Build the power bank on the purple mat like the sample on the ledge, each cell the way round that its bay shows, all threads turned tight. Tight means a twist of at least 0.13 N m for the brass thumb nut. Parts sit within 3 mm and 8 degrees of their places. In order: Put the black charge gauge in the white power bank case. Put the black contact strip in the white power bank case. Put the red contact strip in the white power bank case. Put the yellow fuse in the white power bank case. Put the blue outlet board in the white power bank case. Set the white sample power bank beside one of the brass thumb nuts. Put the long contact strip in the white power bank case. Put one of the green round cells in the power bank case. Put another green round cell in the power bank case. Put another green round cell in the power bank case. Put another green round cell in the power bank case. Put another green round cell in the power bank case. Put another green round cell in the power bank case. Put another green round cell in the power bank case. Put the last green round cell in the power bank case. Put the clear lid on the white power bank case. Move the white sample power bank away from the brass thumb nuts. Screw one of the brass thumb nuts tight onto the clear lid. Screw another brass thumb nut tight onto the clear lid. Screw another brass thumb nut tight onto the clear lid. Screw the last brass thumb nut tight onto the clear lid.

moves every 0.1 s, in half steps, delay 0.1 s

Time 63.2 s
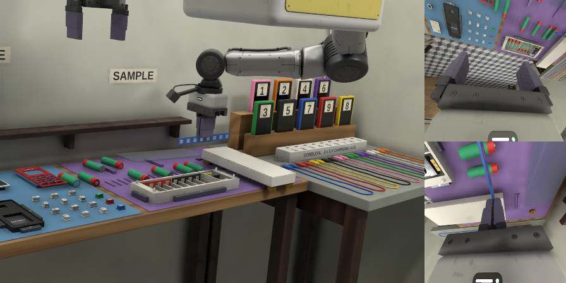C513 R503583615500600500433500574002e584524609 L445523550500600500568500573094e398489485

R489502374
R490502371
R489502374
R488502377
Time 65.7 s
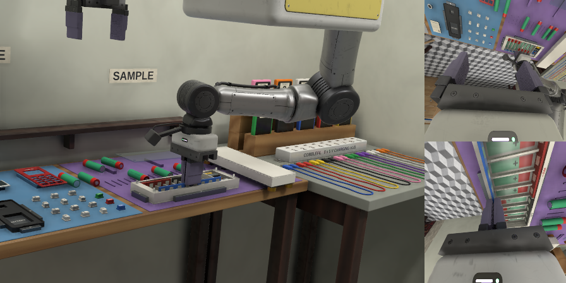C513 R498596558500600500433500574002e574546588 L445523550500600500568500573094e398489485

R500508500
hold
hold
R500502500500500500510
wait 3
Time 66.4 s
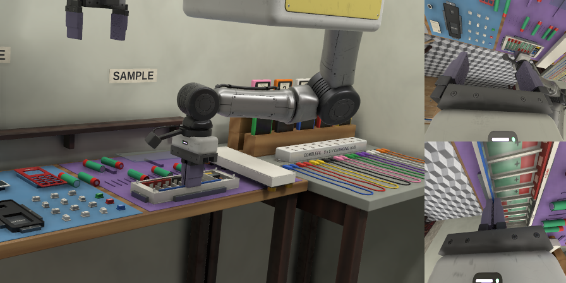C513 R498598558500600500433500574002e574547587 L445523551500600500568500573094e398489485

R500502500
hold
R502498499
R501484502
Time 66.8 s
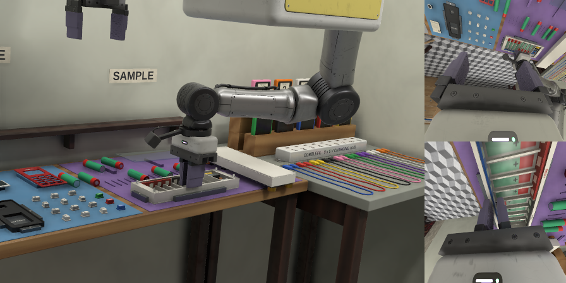C513 R498598558500600500433500574012e574547587 L445523551500600500568500573094e398489485

R497468514500500500540
R491462550500500500540
R490466587500500500540
R486476615500502500540
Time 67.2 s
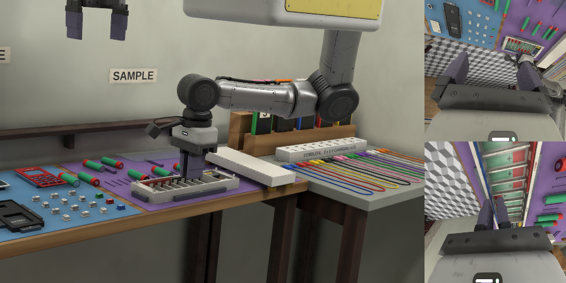C513 R497592562500600500433500574012e574544591 L445523550500600500568500573094e398489485

R484488625500502500540
R485496616500500500540
R486500600500500500540
R489500581
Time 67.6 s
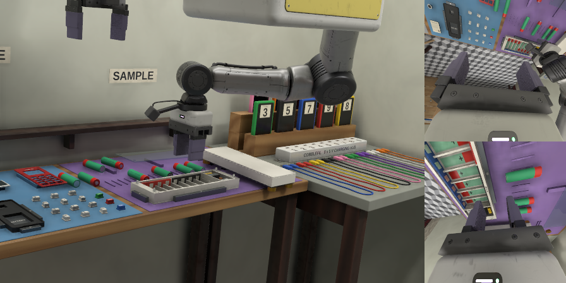C513 R494589587500600500433500575047e575536600 L445523551500600500568500573094e398489485

R491500560
R494500537
R498500520
R500500509
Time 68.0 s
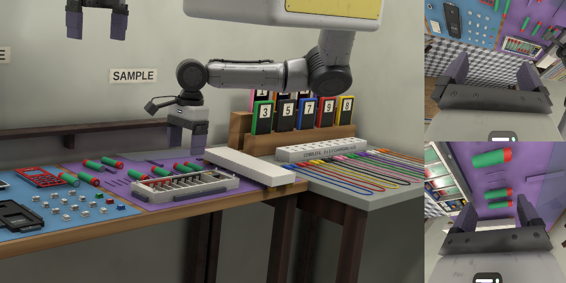C513 R492589601500600499433501575078e574533604 L445523551500600500568500573094e398489485

hold
hold
hold
hold
R500516500
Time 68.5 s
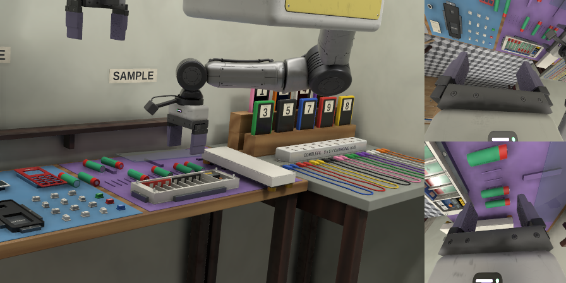C513 R492589602500600500433500575078e573533605 L445523551500600500568500573094e398489485

R500532500
R502544499
R500546500503498501500
R500536500
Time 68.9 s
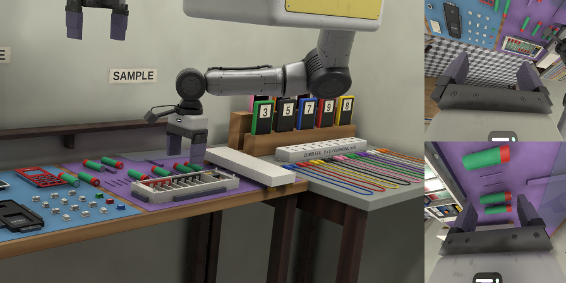C513 R493596602500600500433500575078e573534603 L445523550500600500568500573094e398489485

R500520500500500500460
R501508502500500500460
R501502502500500500460
R500500500500500500460
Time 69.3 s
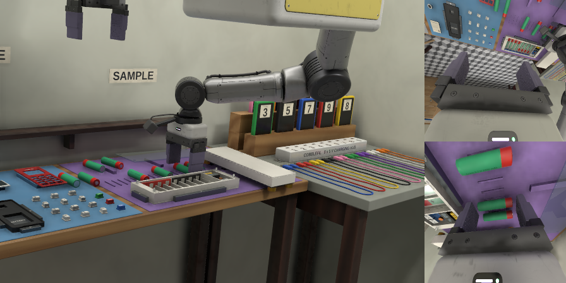C513 R492600603500600500433500574070e572536602 L445523551500600500568500573094e398489485

R500500500500500500460
R500500500500500500490
R500498500500500500490
R499488498500500500490
R499474494
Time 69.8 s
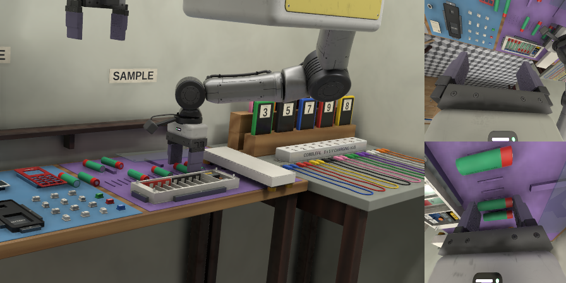C513 R493600602500600500433500574064e572536602 L445523551500600500568500573094e398489485

R499460472
R498452444
R497464412
R494482389
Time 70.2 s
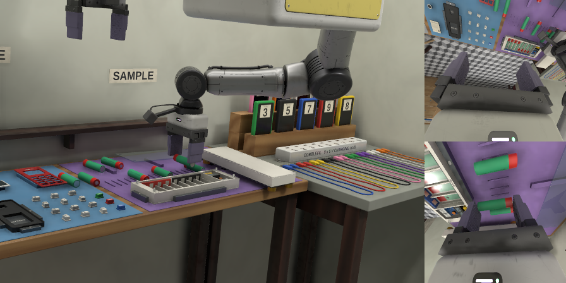C513 R492592596500600501433499574064e573535602 L445523551500600500568500573094e398489485

R492494381
R492500386
R496504406
R497508427
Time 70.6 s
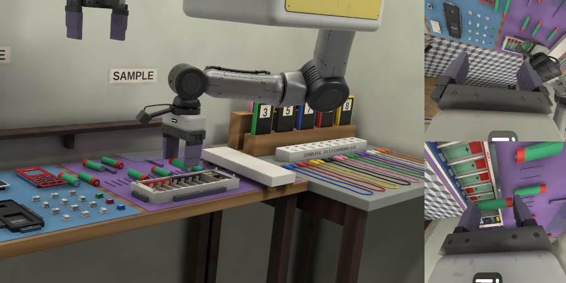C513 R491590572500600501433499574064e569542595 L445523550500600500568500573094e398489485

R498514460
R499518487
R500516500
R501512502
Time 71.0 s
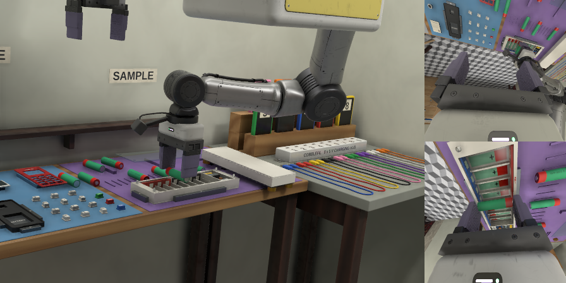C513 R490593562500600501433500574064e567546590 L445523550500600500568500573094e398489485

R500508500
hold
hold
hold
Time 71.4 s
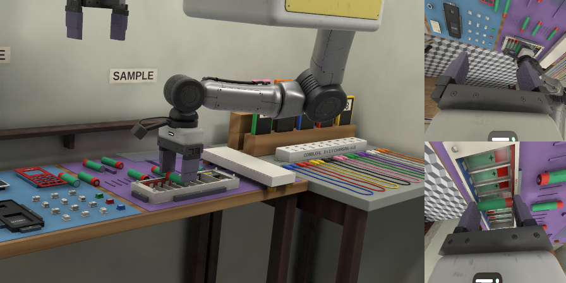C513 R490594562500600500433500574064e567546589 L445523551500600500568500573094e398489485

R500502500
R500506500
R500510500
R500510500
R500510500
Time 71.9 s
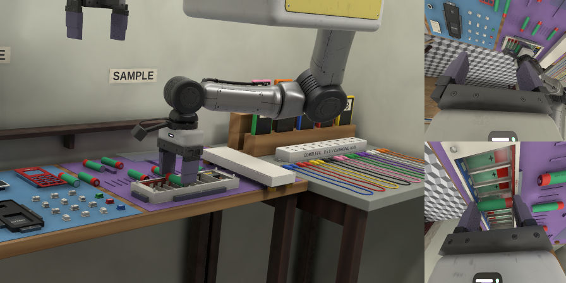C513 R490596562500600500433500574064e568546589 L445523551500600500568500573094e398489485

R500508500
R500506500500500500510
R501504502500500500507
hold
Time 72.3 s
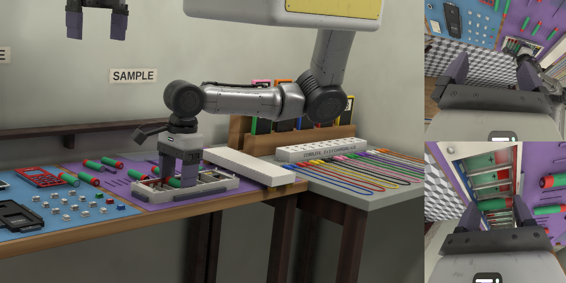C513 R490597562500600500433500574064e568546589 L445523551500600500568500573094e398489485

hold
hold
hold
hold
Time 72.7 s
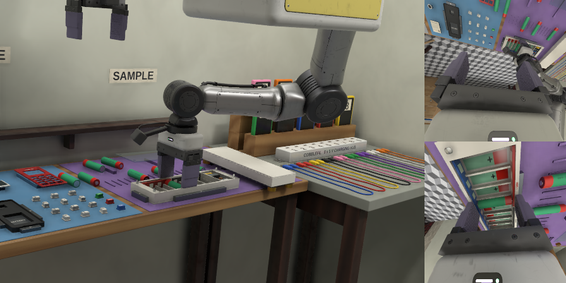C513 R490598563500600500433500574071e568546589 L445523551500600500568500573094e398489485

hold
R498486501
R492470506500500500507
R465462526
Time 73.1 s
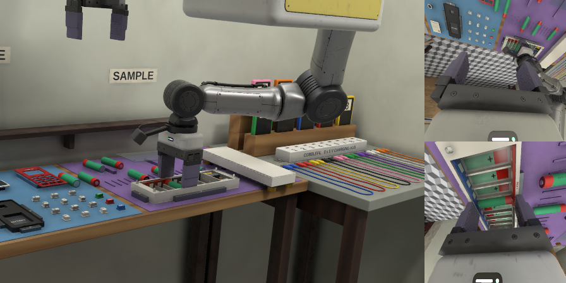C513 R490597563500600500433500574071e568546589 L445523550500600500568500573094e398489485

R437464547
R422474556
R422488556
R437496545500502500500
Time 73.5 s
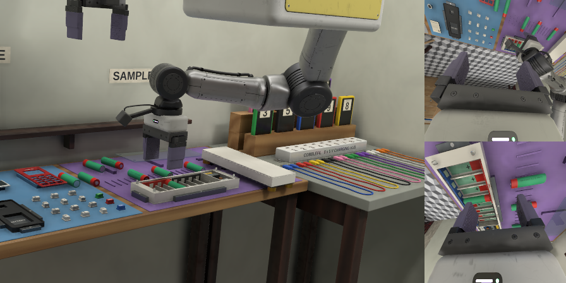C513 R481590570500600500433500574076e558544592 L445523551500600500568500573094e398489485

R452498534
R470500522
R484500513
R493500505
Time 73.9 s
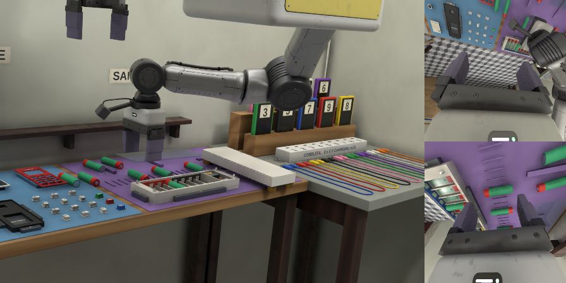C513 R468589579500600500434500575078e549542593 L445523551500600500568500573094e398489485

hold
R498500501
hold
hold
hold
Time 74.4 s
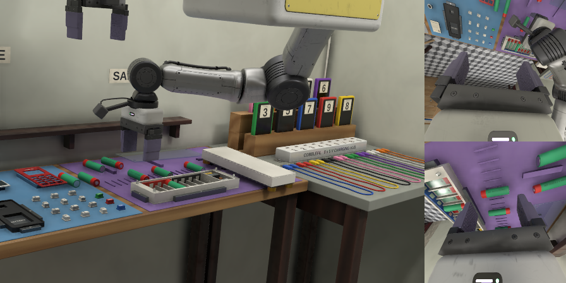C513 R467589580500600500434500575078e548541594 L445523551500600500568500573094e398489485

R502514499
R502530499
R502544499
R500548500500498500500
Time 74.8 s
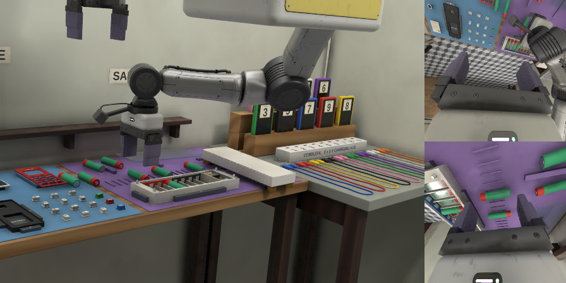C513 R467593580500600500434500575078e548542593 L445523551500600500568500573094e398489485

R500536500
R500520500500500500460
R500508500500500500460
R500502500500500500460
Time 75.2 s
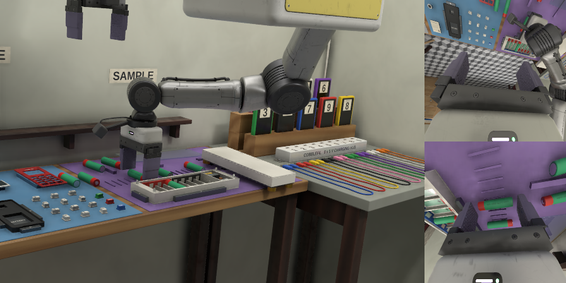C513 R467600580500600500433500574078e548543591 L445523551500600500568500573094e398489485

hold
R500500500500500500460
R500500500500500500490
R500498500500500500490
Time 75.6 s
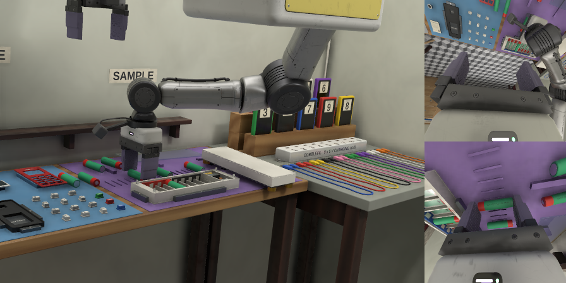C513 R467600580500600500433500574064e548543591 L445523551500600500568500573094e398489485

R500486500500500500490
R506472498
R528456488
R556450474
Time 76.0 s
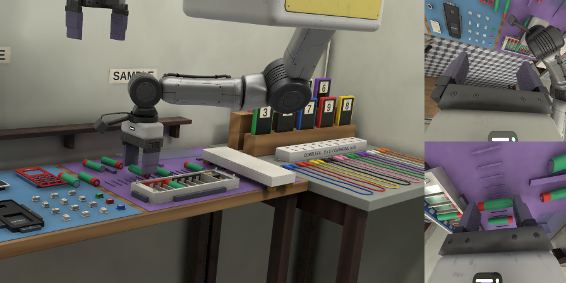C513 R468596579500600500433500574064e548543592 L445523551500600500568500573094e398489485

R587464458
R600486450
R595500452
R576506463
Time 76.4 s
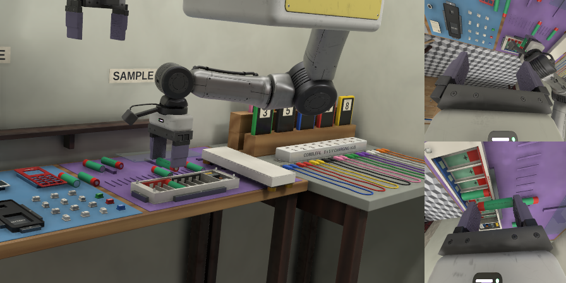C513 R487589570500600500433500574064e563543593 L445523551500600500568500573094e398489485

R543514479500498500500
R517520493
R502520499
R500516500
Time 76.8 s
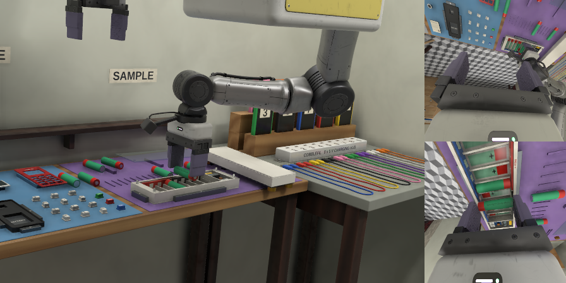C513 R495593566500600500432500574064e572544592 L445523550500600500568500573094e398489485

hold
hold
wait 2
R500500500
R500504500
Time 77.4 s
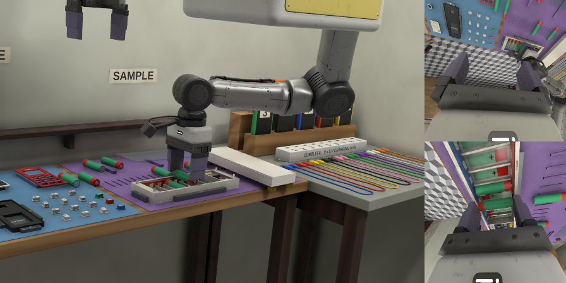C513 R495594566500600500432500574064e572544592 L445523551500600500568500573094e398489485

R498508501
R500512500
R500512500
R500510500
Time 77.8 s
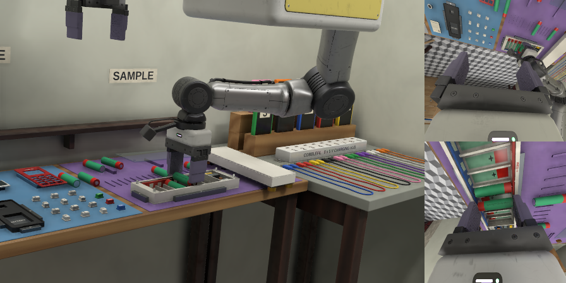C513 R495596566500600500432500574064e572544591 L445523551500600500568500573094e398489485

R500508500
R500506500500500500510
R500502500499500498507
hold
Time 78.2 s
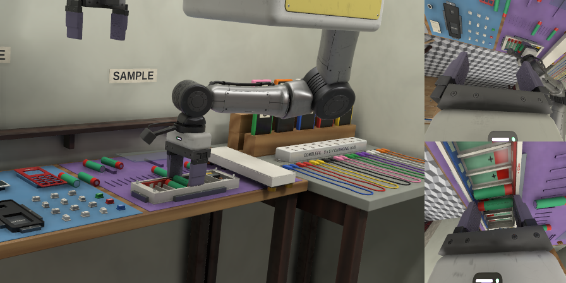C513 R494598566500600500432500574064e572544591 L445523551500600500568500573094e398489485

hold
R500500500
hold
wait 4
R499486503
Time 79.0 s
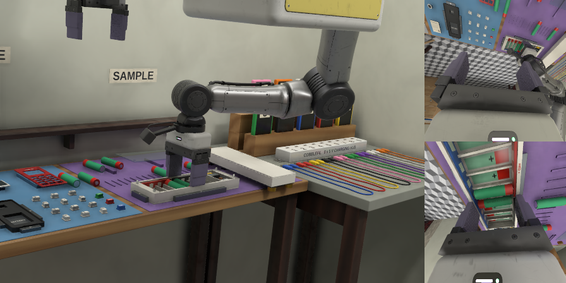C513 R495597566501600500432500574071e572544591 L445523551500600500568500573094e398489485

R493470509500500500507
R477462538
R461466565
R452476582
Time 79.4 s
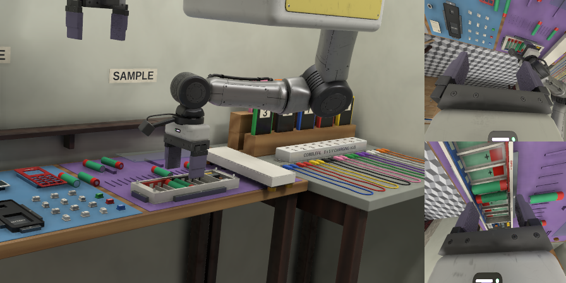C513 R493592569500600500432500574071e570543593 L445523550500600500568500573094e398489485

R452488580
R460496568
R468498551499500503500
R480500530
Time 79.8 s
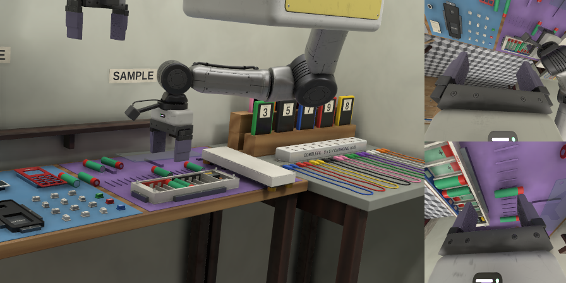C513 R483589586501600500432501574078e563539599 L445523551500600500568500573094e398489485

R489500516
R496500506
R497500503
hold
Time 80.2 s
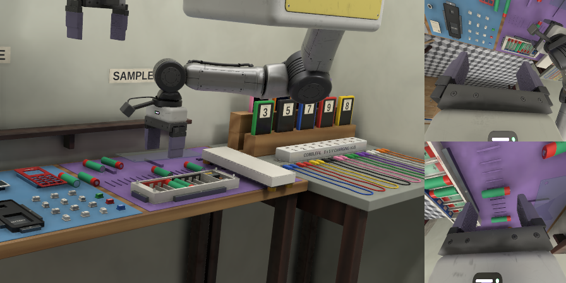C513 R480589591500600499432500574078e561538600 L445523551500600500568500573094e398489485

hold
hold
R500516500
R500532500
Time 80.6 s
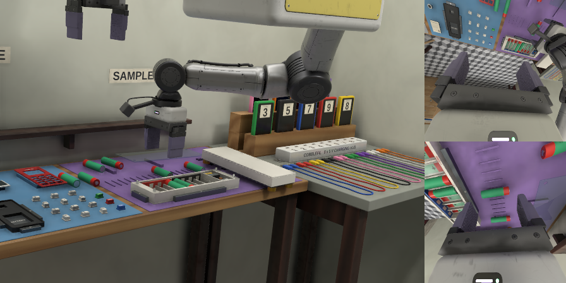C513 R480589591499600500432500574078e561538600 L445523551500600500568500573094e398489485

R502544499
R502546499502502499500
R502534499
R500520500500500500460
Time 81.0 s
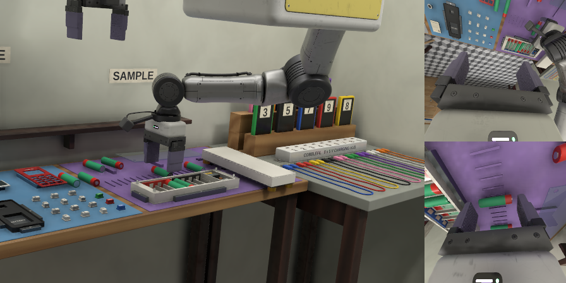C513 R480598591500600500433500574078e561540598 L445523551500600500568500573094e398489485

R500508500500500500460
R500502500500500500460
R500500500500500500460
R500500500500500500460
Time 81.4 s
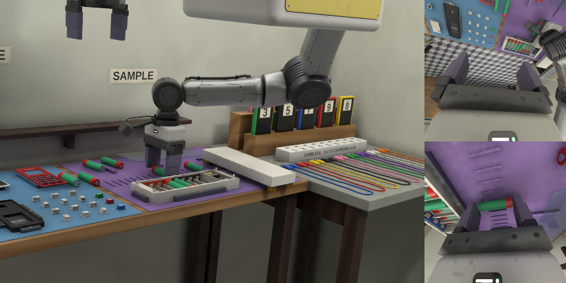C513 R480600591500600500433500574064e560540597 L445523551500600500568500573094e398489485

R500500500500500500490
R500498500500500500490
R500484500500500500490
R500468491
R503454462
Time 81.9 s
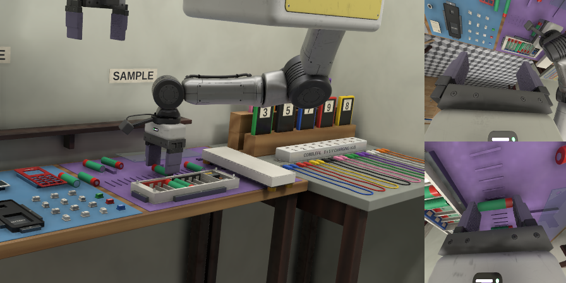C513 R480598591500600500433500574064e561540597 L445523550500600500568500573094e398489485

R504452424
R507468390
R507488375
R508500383
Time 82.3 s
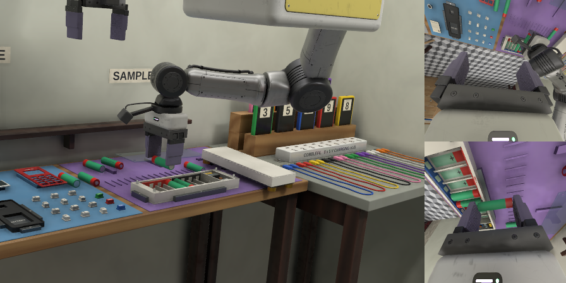C513 R481590573500600500433500574064e560542595 L445523551500600500568500573094e398489485

R506506404
R503512442
R501518473
R501518493
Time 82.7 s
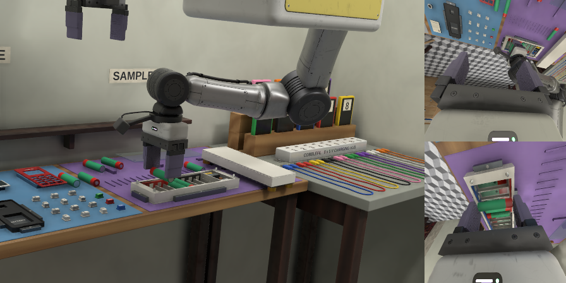C513 R482592555500600500433500574064e558548586 L445523550500600500568500573094e398489485

R502516499
hold
hold
hold
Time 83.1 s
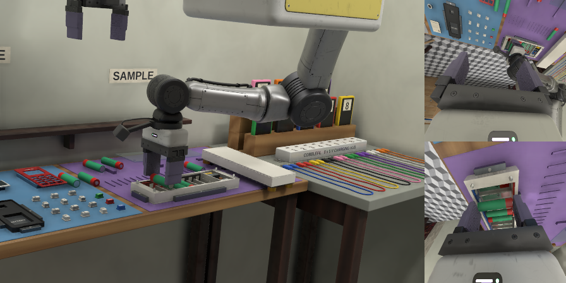C513 R482594555500600500433500574064e558549585 L445523550500600500568500573094e398489485

R498502501
R498506501
R498510501500498500500
R500512500
R500512500
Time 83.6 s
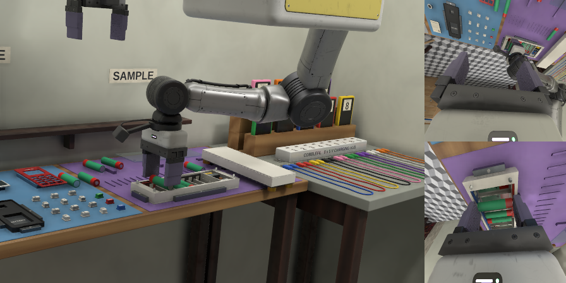C513 R482595555500600500433500574064e558549585 L445523551500600500568500573094e398489485

R500508500
R500506500500500500510
R500504500500500500507
hold
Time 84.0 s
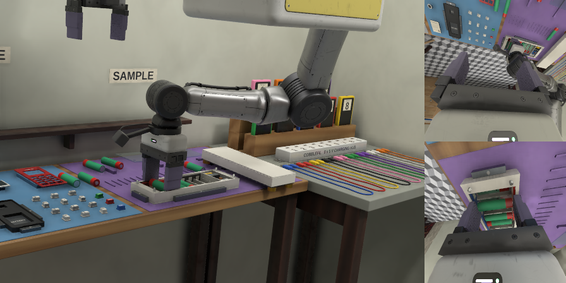C513 R482597555500600500432500574064e558549584 L445523551500600500568500573094e398489485

hold
hold
hold
hold
hold
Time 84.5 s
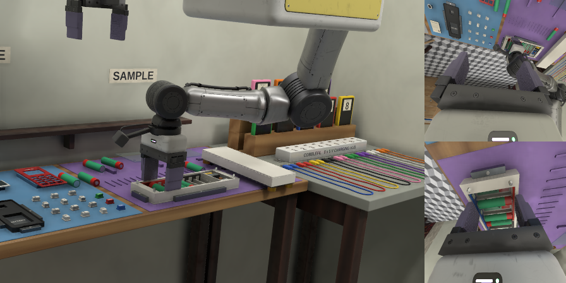C513 R482597555500600500432500574071e558549584 L445523551500600500568500573094e398489485

R500488500
R494474501500500500507
R464462507
R431462512
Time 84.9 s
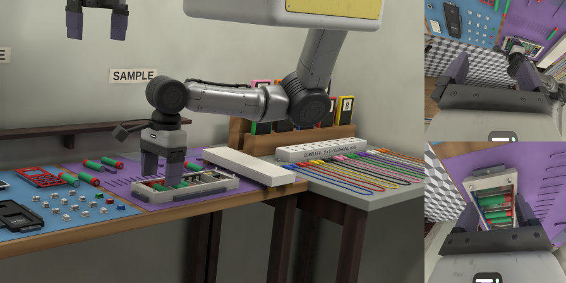C513 R481594555500600500432500574071e558549585 L445523550500600500568500573094e398489485

R401472517500498500500
R387484521
R383492522500498500500
R389498520
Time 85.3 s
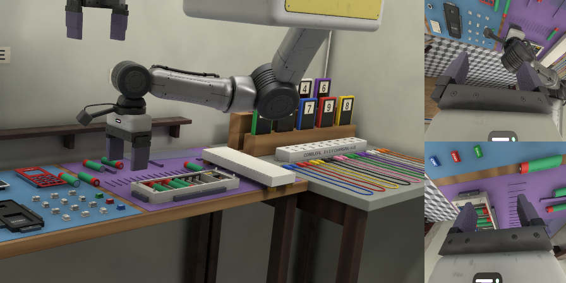C513 R459589559501600500432500573078e540546584 L445523550500600500568500573094e398489485

R402500516501498502500
R417500514501496502500
R436500513
R452500510
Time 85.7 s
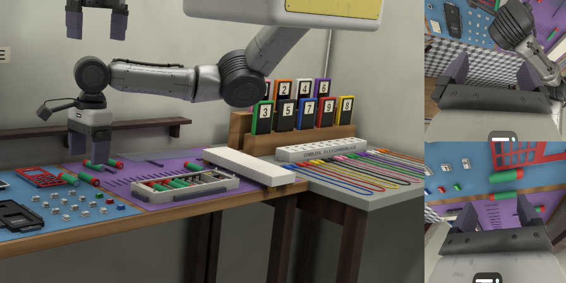C513 R439589563500600500430500571078e521540580 L445523550500600500568500573094e398489485

R470500506
R486500502
R494500501
hold
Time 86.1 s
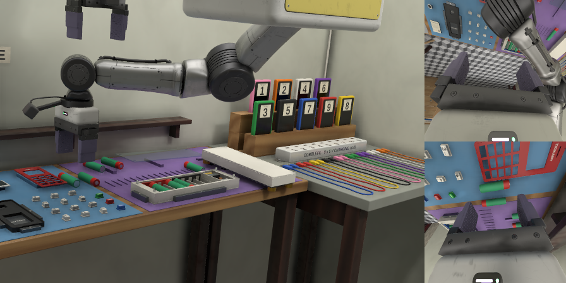C513 R434589564500600500430500571078e514537578 L445523551500600500568500573094e398489485

R498500501
hold
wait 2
R500516500
R502532499
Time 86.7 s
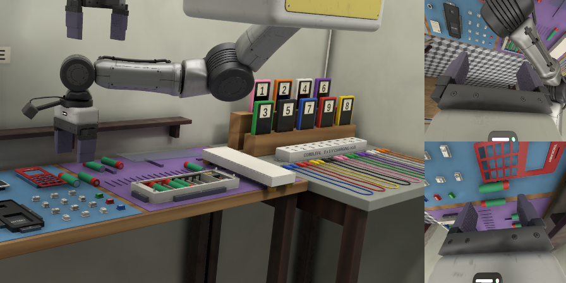C513 R433589564500600500430500571078e514537578 L445523551500600500568500573094e398489485

R502544499
R502548499
R503538501
R500520500500500500460
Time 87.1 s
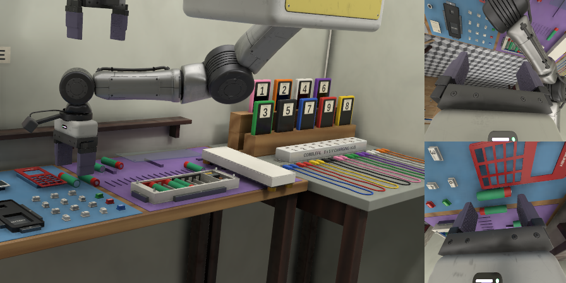C513 R434597564500600500430500571078e513538575 L445523551500600500568500573094e398489485

R498508501500500500460
R498502501500500500460
hold
hold
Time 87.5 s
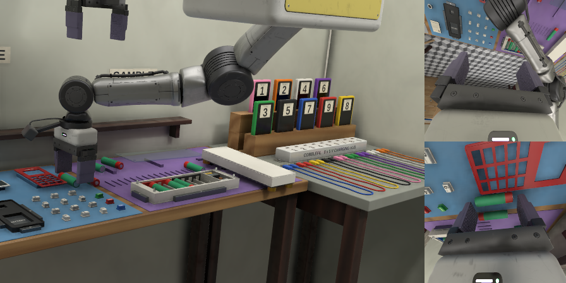C513 R434600564500600500430500571078e513538574 L445523551500600500568500573094e398489485

R500500500500500500460
R500500500500500500490
R500500500500500500490
R500496500500500500490
